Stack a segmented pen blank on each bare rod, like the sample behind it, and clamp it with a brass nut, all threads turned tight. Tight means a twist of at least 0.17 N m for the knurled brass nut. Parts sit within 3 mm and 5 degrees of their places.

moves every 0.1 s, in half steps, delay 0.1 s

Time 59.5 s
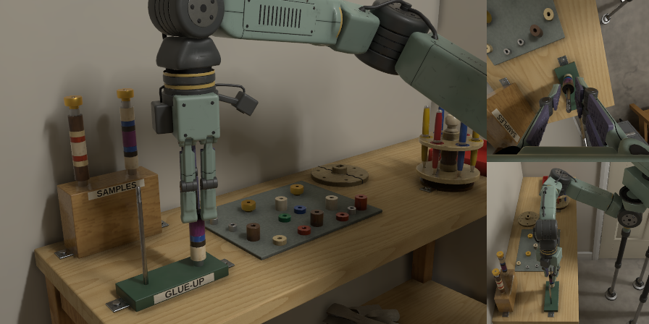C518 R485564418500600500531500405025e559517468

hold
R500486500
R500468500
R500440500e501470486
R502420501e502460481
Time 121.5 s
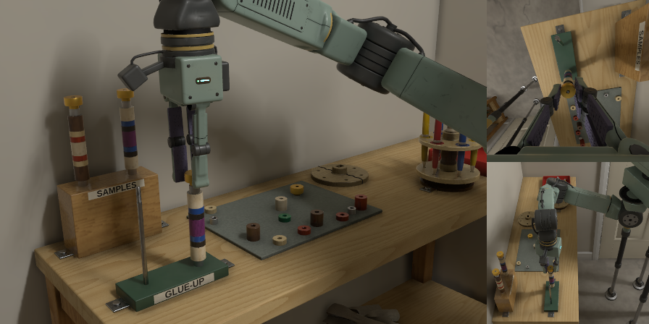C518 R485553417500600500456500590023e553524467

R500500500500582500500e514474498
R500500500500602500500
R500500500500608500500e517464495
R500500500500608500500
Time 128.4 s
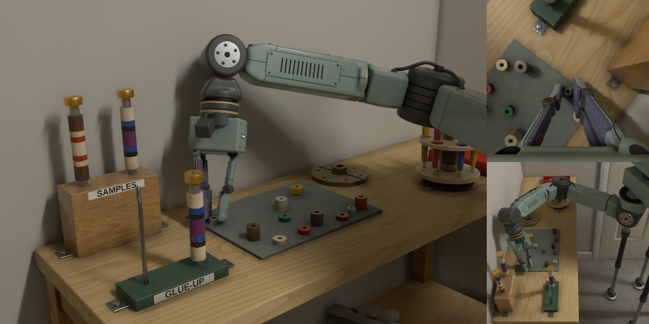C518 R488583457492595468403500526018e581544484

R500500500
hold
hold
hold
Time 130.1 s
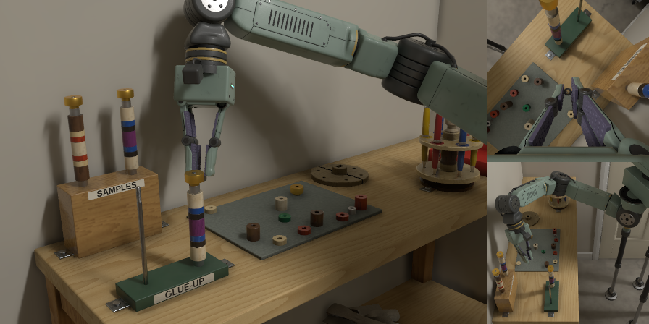C518 R483558445495595468401500516013e569530477

R462448416500482500500e436466462
R463452417500484500500e438466459
R462454416500482500500e438470453
R462466419499484502500e438478453
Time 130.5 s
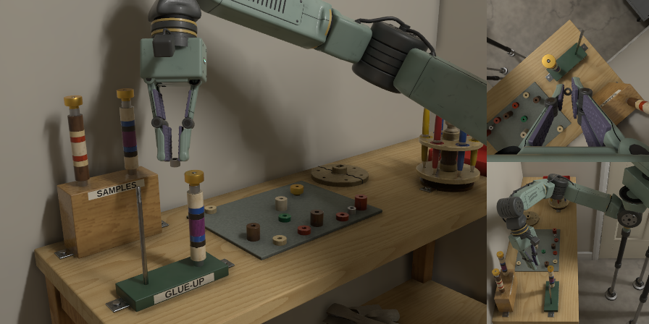C518 R476547427499595468400500503013e555523468

R464478423499488502500e445484457
R475496445500494500500
R486508466500498500500
R494508488
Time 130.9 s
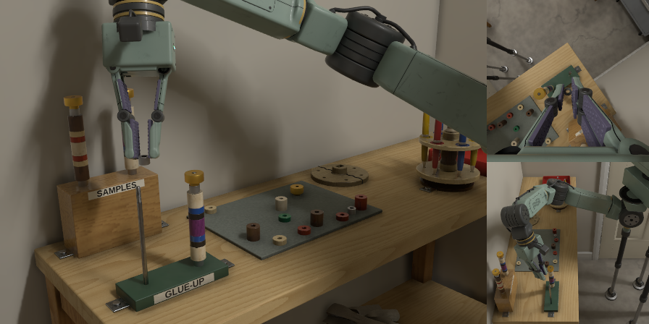C518 R469544413502595468400500495013e546521461

hold
hold
hold
R500500500
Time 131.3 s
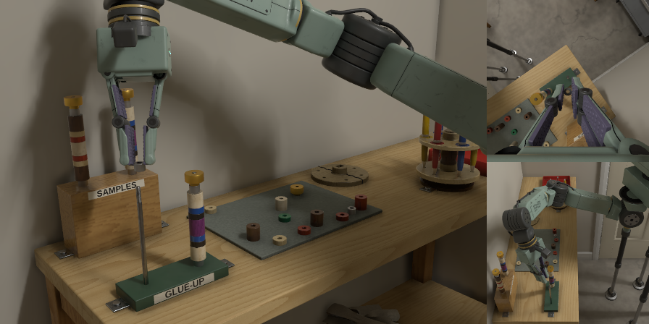C518 R469544412502595468400500495013e546521461

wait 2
R500502487
R500502474
R500502467
R501502470
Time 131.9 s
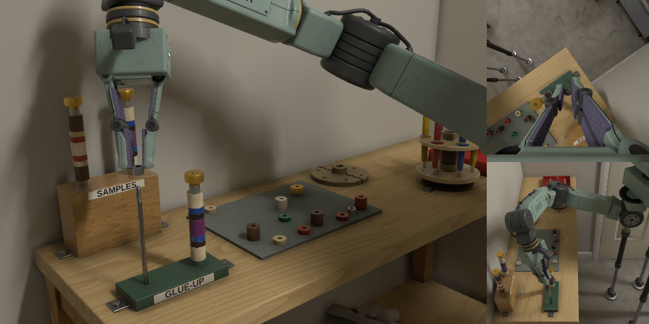C518 R469545408502595468400500495013e546521460

R501506483
R501510496
R500508500
hold
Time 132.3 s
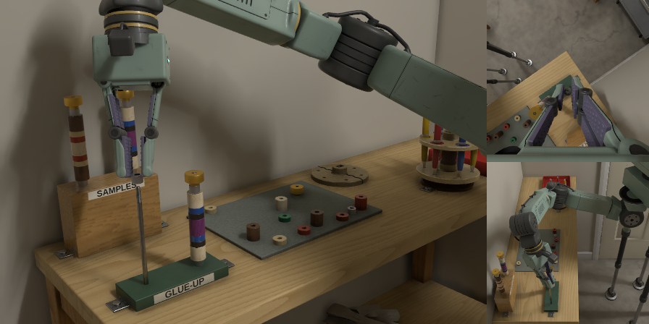C518 R469546405502595468400500495013e545522460

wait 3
R502502501
R502504501
R500508500
R498508499
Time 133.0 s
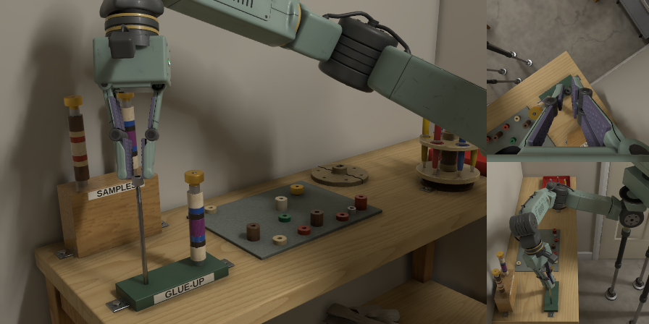C518 R469547405502595468400500495013e545523460

R500508500
hold
hold
hold
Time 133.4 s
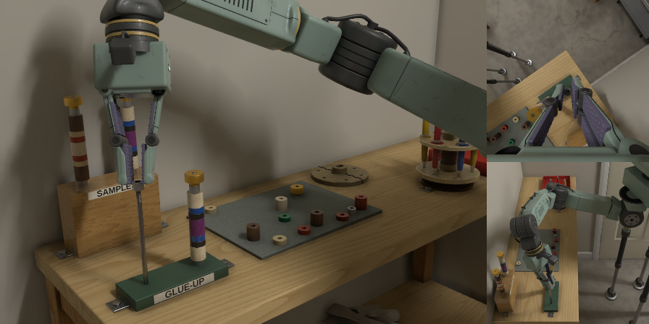C518 R469548405502595468400500495013e545523461

R500512500
R500526500e505508507
R500542500e507514511
R500552500
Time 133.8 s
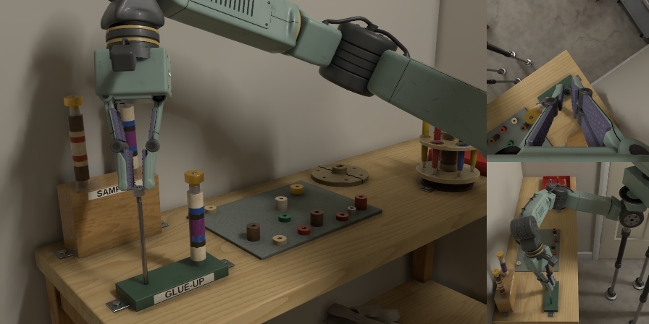C518 R469552405502595468400500495013e546525462

R500560500
R500562500
R500560500
R500560500e504528511
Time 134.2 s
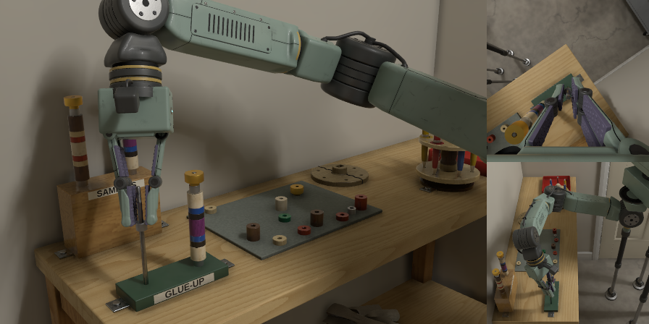C518 R469565405502595468400500495013e546532465

R500560500e507524511
R499558502
R500546500
R500532500
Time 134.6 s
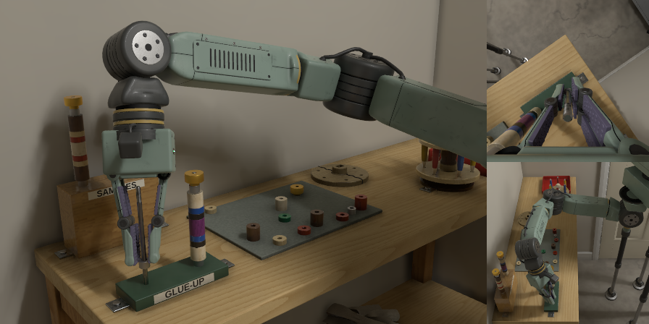C518 R469576405502595467400500495013e547536466

R500516500
hold
hold
hold
R500500500500498500510
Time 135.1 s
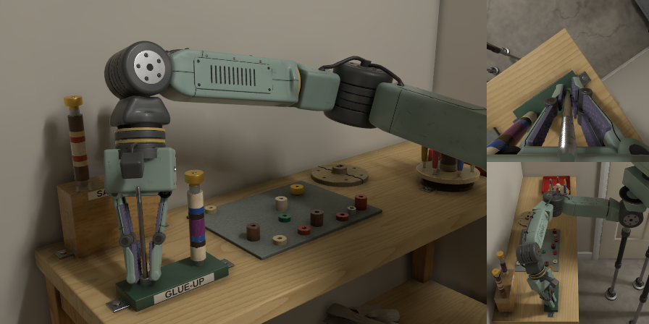C518 R469580405502595468400500495013e547539467

R500500500500498500505
R500500500500500500500
hold
hold
hold
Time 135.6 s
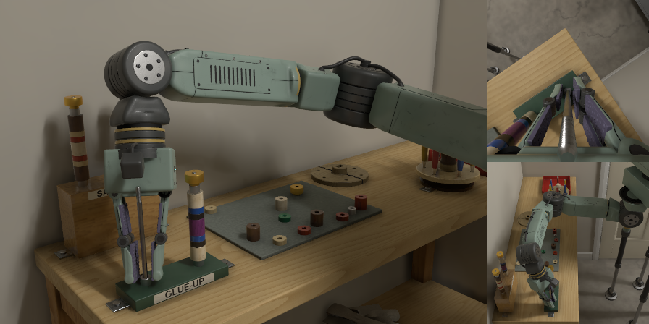C518 R469580405502595468400500495018e547539467

Re503486500
Re508464499
Re508454496
Re509452495
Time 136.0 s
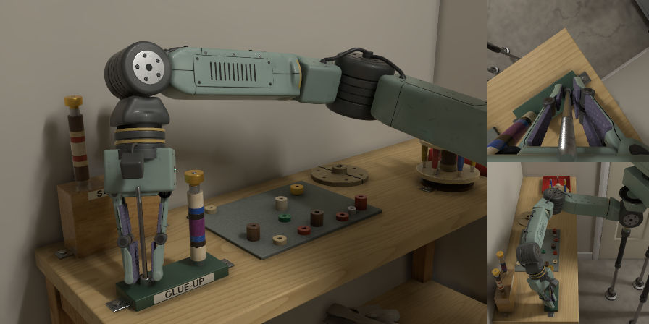C518 R469580405502595468400500495018e548533466

Re507464495
hold
hold
hold
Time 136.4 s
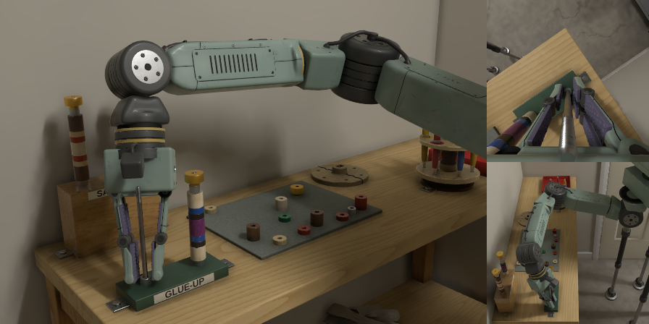C518 R469580405502595468400500495018e549528466

R500486500500500500508
R500470500
R500444500e502472491
R500422500e503460487
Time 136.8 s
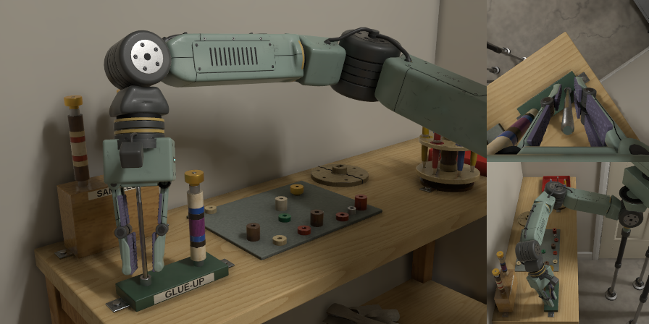C518 R469576405502595468400500495025e549527465

R500404500e499456482
R501398498e494470482
R502398501e491480483
R507408508
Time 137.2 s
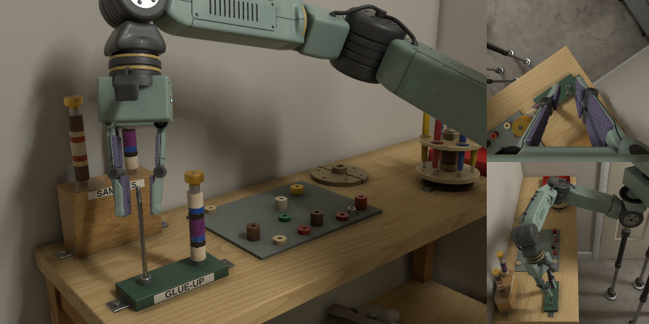C518 R470555405502595468400500495026e549519462

R527436527
R551460548503500500500
R565484566507502501500
R570500570510504500500e576488539
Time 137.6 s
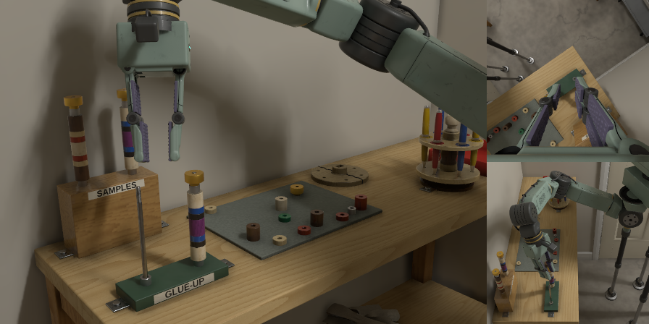C518 R479542415501595470400499495026e557515466

R571518571516504500500e580490538
R570534570520504498500e578496534
R560554563520506498500e569504529
R553570555520506498500
